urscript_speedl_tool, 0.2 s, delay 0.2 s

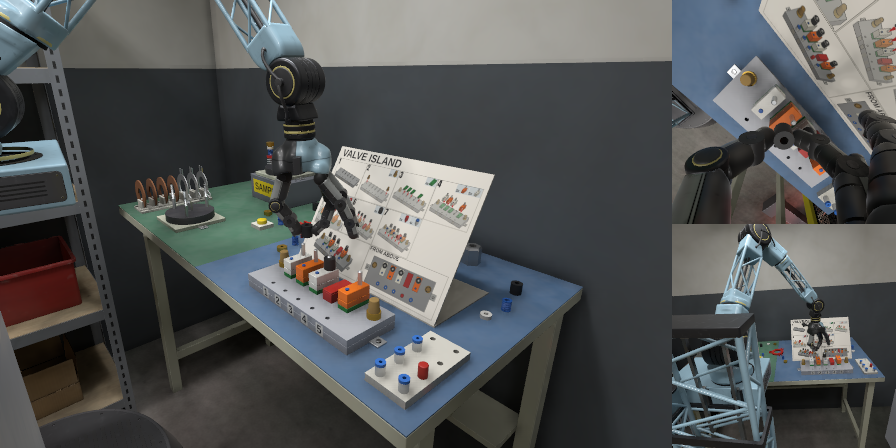R -60 292 786, 4 100 0, 100 -4 -6, 17, tips 0 -22 175, 30 95 176, 0 18 178, -30 95 176. Base. Camera 443, 0 35 94, 100 0 0

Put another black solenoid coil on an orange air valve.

speedl(in_tool([0.001, 0.006, 0.010, 0.00, 0.00, 0.00]), a=5)
rq_move(252)
set_thumb([0.000, 0.000, 0.000])
set_index([0.000, 0.000, 0.000])
set_middle([0.000, 0.000, 0.000])
set_ring([0.000, 0.000, 0.000])
set_base([0.000, 0.000, 0.00])
